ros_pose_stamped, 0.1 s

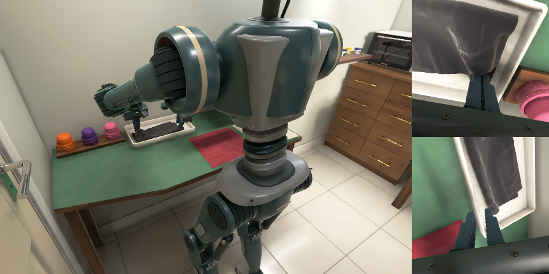R 467 29 834, 45 -2 -89, 89 -4 45, 16. L 601 198 791, 17 0 -99, 3 100 1, 2. Base. Camera -383 434 1374, 70 -46 -55, -54 -84 2
right_pose: {position: {x: 0.4668, y: 0.0295, z: 0.8343}, orientation: {x: 0.703, y: 0.672, z: 0.158, w: 0.169}}
right_gripper: {position: 0.0162}
left_pose: {position: {x: 0.6012, y: 0.1977, z: 0.7908}, orientation: {x: 0.014, y: 0.996, z: 0.003, w: 0.085}}
left_gripper: {position: 0.0019}
base: {forward: 0.0000, left: 0.0000, turn_left: 0.000}

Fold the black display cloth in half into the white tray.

right_pose: {position: {x: 0.4669, y: 0.0294, z: 0.8343}, orientation: {x: 0.703, y: 0.672, z: 0.158, w: 0.169}}
left_pose: {position: {x: 0.6056, y: 0.1992, z: 0.7828}, orientation: {x: 0.014, y: 0.996, z: 0.003, w: 0.085}}
left_gripper: {position: 0.0031}
base: {forward: 0.0000, left: -0.0001, turn_left: 0.000}
